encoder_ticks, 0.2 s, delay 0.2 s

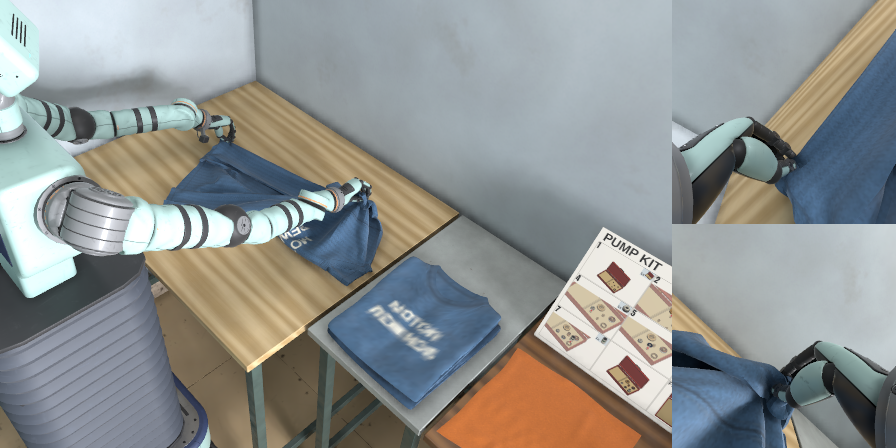R joints 55 12 -19 23 -71 -15 112, 745 -221 84, 61 -5 -79, 78 -7 62, 0, tips 12 35 103, 16 48 105, 3 48 105. L joints 41 27 -26 55 29 -39 37, 664 271 40, 26 0 -97, -97 0 -26, 0, tips 12 -37 103, 18 -46 105, 3 -45 103. Torso joints 321. Base. Camera -207 -1027 1174, 52 49 -69, 72 -70 5
2675,2180,1832,2310,1245,1872,3325,0,12,35,103,16,48,105,3,48,105,2517,2354,1748,2670,2379,1603,2464,0,12,-37,103,18,-46,105,3,-45,103,321,0,0,2048

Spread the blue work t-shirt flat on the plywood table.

2672,2180,1812,2283,1204,1877,3385,0,15,51,96,16,35,100,4,42,102,2530,2342,1745,2625,2354,1646,2459,0,15,-50,97,16,-35,100,4,-41,102,321,0,0,2048
